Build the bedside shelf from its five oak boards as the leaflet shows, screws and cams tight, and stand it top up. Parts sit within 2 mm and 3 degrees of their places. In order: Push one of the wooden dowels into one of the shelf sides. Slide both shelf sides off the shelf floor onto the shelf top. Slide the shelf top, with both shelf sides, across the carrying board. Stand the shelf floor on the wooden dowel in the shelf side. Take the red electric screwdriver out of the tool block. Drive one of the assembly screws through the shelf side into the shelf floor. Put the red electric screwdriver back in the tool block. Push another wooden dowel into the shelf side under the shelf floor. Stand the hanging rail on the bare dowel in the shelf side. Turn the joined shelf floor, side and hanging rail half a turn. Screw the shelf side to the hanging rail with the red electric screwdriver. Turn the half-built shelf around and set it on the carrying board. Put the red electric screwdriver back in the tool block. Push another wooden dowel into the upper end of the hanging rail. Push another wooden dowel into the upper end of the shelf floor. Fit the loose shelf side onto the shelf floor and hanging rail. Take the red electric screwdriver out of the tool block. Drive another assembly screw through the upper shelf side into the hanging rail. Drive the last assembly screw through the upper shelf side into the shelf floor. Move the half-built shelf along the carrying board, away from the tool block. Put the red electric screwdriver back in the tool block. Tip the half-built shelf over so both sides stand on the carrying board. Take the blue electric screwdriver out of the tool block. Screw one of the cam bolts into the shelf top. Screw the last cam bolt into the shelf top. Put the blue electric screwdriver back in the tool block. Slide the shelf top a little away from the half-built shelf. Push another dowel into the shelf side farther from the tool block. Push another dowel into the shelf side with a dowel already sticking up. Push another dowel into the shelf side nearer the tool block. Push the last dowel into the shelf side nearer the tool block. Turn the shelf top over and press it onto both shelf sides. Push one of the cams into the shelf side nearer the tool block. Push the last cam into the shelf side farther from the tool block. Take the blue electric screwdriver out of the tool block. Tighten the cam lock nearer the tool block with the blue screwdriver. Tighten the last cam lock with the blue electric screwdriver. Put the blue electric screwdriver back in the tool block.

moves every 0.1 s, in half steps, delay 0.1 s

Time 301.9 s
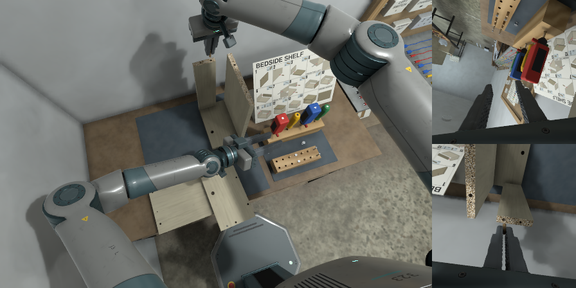C570 R496646389491595529405500469006e578586329 L547678319586536535451545574045e421622254

L364590519478502551500
L360586521481496548500
L355578524483488547500
L349570521483480547500e492414514
L345558518484472548500e495406516
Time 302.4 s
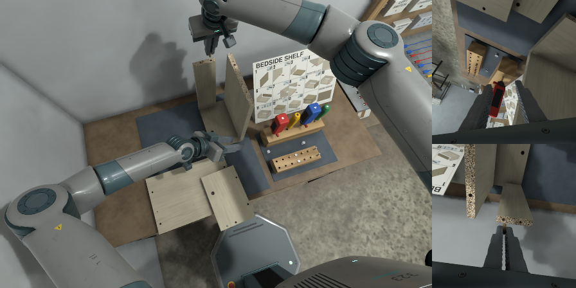C570 R496646389491595529405500469006e578587329 L516696323566568530433536565045e416608253

L352540510484466548500e491436500
L364520503484458546500e483478478
L375502495483452544500e478492469
L381482489485446543500e485488478
L394468486489446541500e493474492
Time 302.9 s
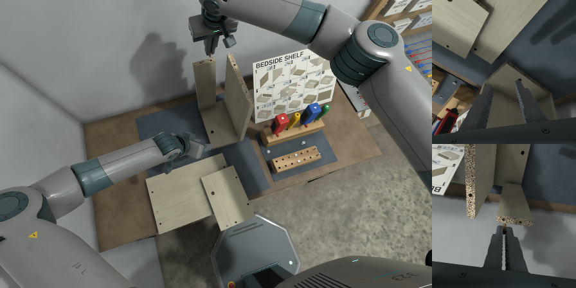C570 R496646389491595529405500469006e578587329 L485701324530589535408516537045e412599248

L415464484490452535500e497474499
L444470486494464526500e505482509
L474482490494480515500
hold
L501496497499498503500
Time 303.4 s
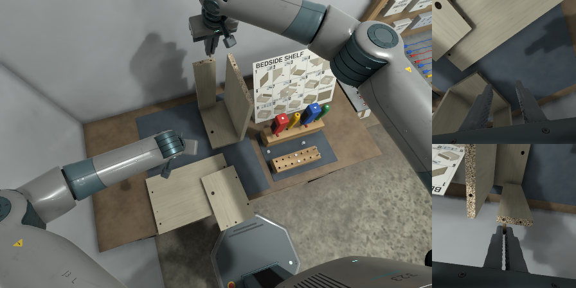C570 R497646389491595529405500469006e578587329 L472696321505594534401501513045e412595248

hold
hold
hold
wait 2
R506498499 L506498499
R509496500 L508500498
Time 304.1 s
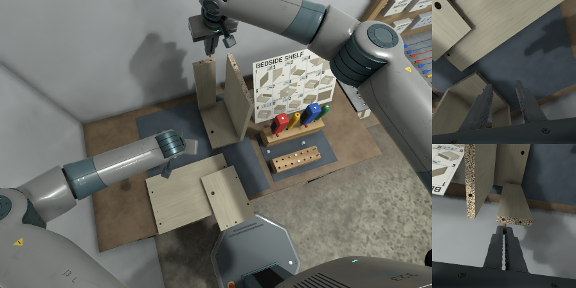C570 R496646389491595529405500469006e578587329 L472696321504594534401500512045e412595248

hold
L506498499
hold
hold
hold
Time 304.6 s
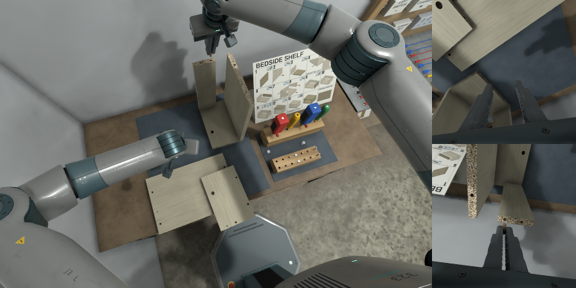C570 R497646390491595529405500469006e579587329 L473696321504594534401500512045e412596248

R503510496
R503522496
R503530496
R503528496
R503524498
R503520498
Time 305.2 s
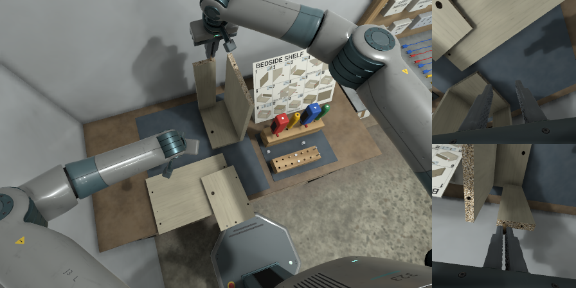C570 R497651389491595529405500469006e579590329 L473696321504594534401500512045e412596248

R503520496
R501524497498500501500
R502522499
hold
hold
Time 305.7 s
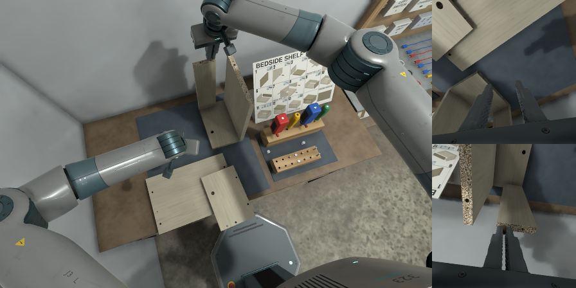C570 R497653389490595530405500470006e579591329 L473696321504594535401500512045e412596248

R503508496
R504496495500500500510
R504494495
hold
L503496496500500500500
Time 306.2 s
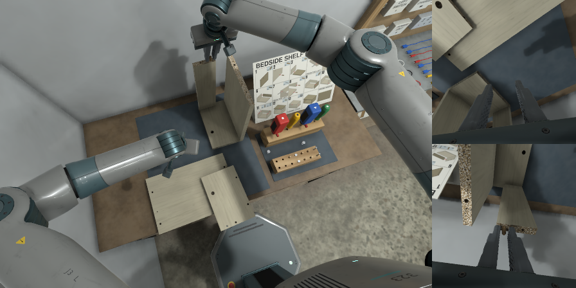C570 R497653390491595529405500469016e579591329 L473697322504594534401500512045e412596248

R503492494
R505480493
R505468493
R506470494
hold
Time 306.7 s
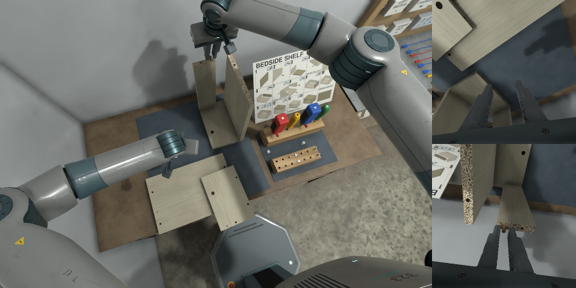C570 R497650389490595529405500470016e580589330 L473696321504594534401500512045e412595248

hold
hold
hold
R503498498500500500484
hold
hold
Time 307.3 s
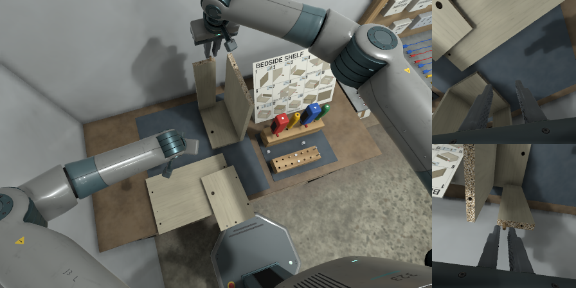C570 R497649389491595529405500470000e580589329 L473696321504594534401500512045e412595248

hold
R503502498
R503508498
R503516498
R503520498498500501500
R503522498
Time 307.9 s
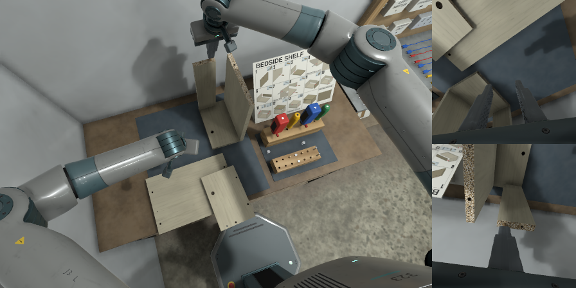C570 R497650389491595529405500470000e580590329 L473696321504594534401500512045e412595248

R503528498e485512494 Le502502503
R502536499497500499500
R503542501
R503548501495500498500
R503552501
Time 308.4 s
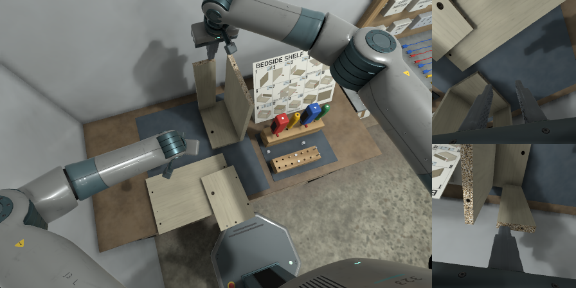C570 R497652389490595529405499469000e579590329 L473696321504594534401500512045e412596248

R503552501
hold
R503546501
hold
hold
R503532498
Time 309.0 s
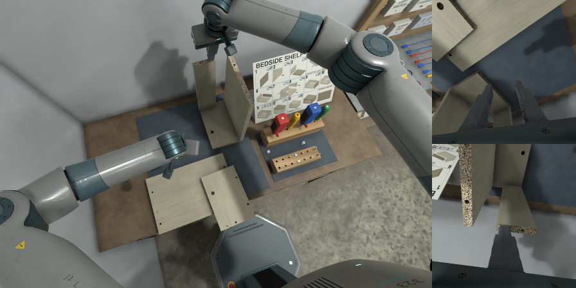C570 R497653389490595529405499469000e578591329 L473696321504594534401500512045e412596249

R503522498499500498500
R505510497
R504496495500500500500
R504474495
R508454493500498500500
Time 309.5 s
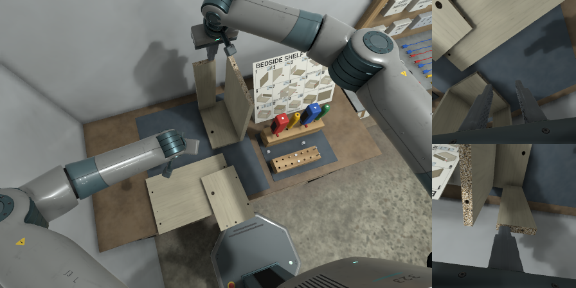C570 R497652389490595529405500470000e580591329 L473697322504594534401500512045e412596248

R526442481502492499500
R552450466503484496500e564472519
R583474451504476495500
R607496442504470495516
R622514431503470496500
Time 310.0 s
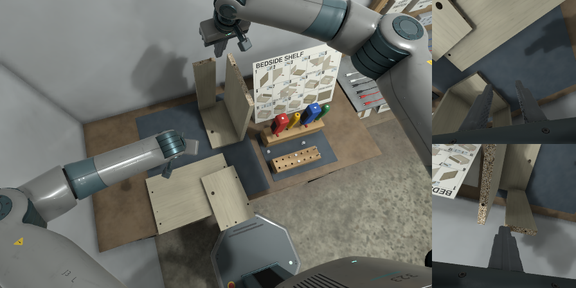C570 R508644382489594531409503458004e597586334 L473696321504594534401500512045e412596248

R626522427501470497500
R623528417497472499500e647518504
R616536409495474503500
R605546402491476505500
R595556396489476504500
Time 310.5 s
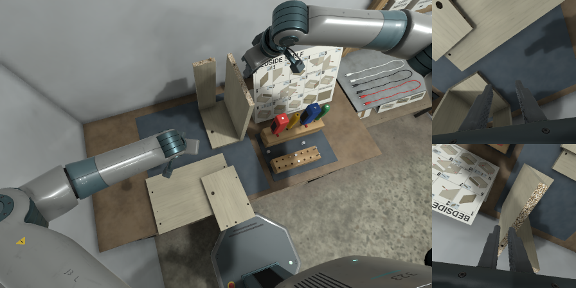C570 R534651365481594528420502440016e631591336 L473696321504594534401500512045e412596248

R582568392488474502500
R569578390488474502500e586550477
R560588390489474501500e576552476
R554594392489476501500e560552476
R552600397490476499500
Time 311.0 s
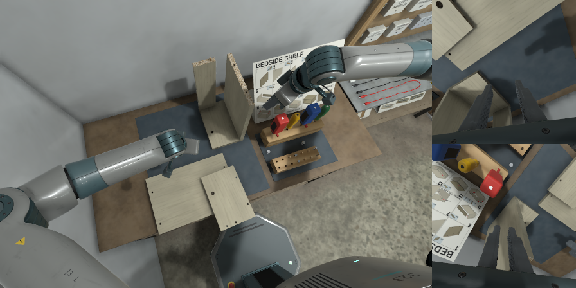C570 R549668342475595517433496426016e651601331 L473696321504594534401500512045e412596248

R553604403492476498500
R558606412496478497500
R565610420499478498500
R573608434503480501500
R582606447505482502500
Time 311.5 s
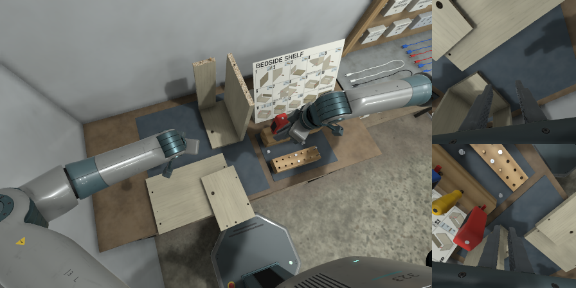C570 R562691324474596510446495416016e664615323 L473696321504594534401500512045e412596248

R589600459507486501500e580538443
R591594470509488500500e578530442
R578576479507492501500e566520449
R562558488507494501500e552516457
R537532493505496502500e531506473
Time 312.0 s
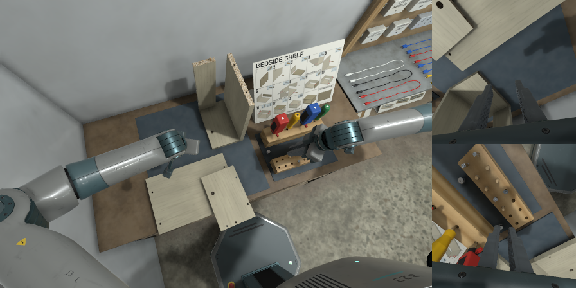C570 R580711318473595513454499411016e680621311 L473696321504594534401500512045e412596248

R519514496
hold
R501500497
hold
hold
hold
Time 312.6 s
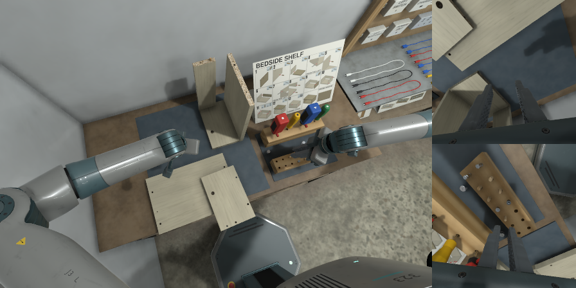C570 R583713318472595514454500411016e682622309 L473696321504594534401500512045e412596248

R498498497
R495498498
hold
hold
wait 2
R501520497
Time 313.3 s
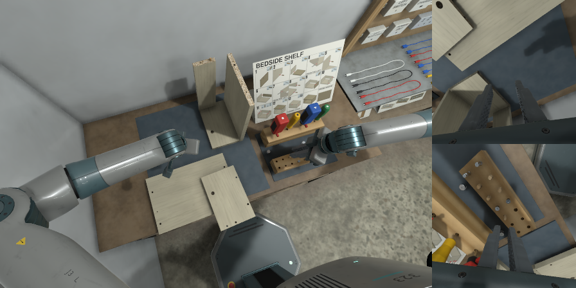C570 R582713318472595514454500411016e681622310 L473696321504594534401500512045e412596248

R501542497
R501554497
R499550498
R499542498500500500500
R499534498
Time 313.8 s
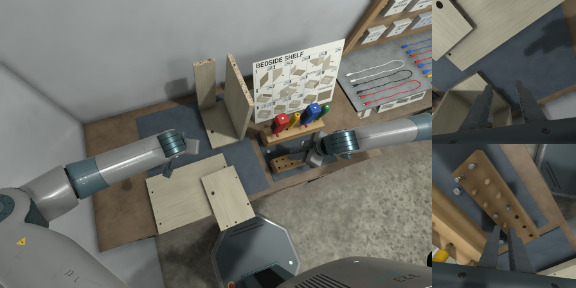C570 R582722318472595514454500411016e680626309 L473696321504594534401500512045e412596248

R501520497
hold
R501500497
hold
R499498498500500500484
hold
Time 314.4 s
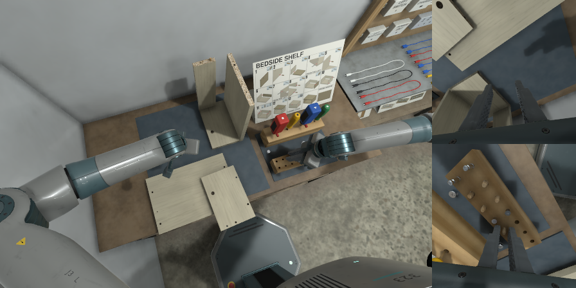C570 R582725318472595514454500411016e679629309 L473696321504594534401500512045e412596248

hold
hold
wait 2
R501474497
R501448497
R502422499e511454512
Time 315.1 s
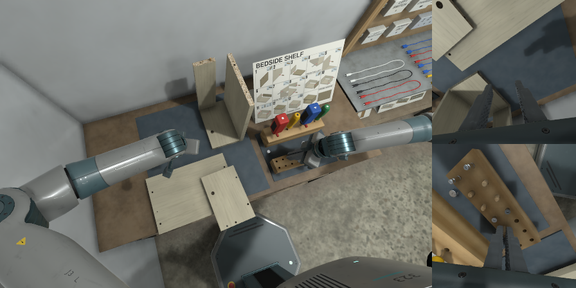C570 R582722318472595514454500411006e680627309 L473696321504594534401500512045e412596248

R500408500
R489398509497502499500
R473392522496506500500
R457384538496510500500
R445376549495512503500
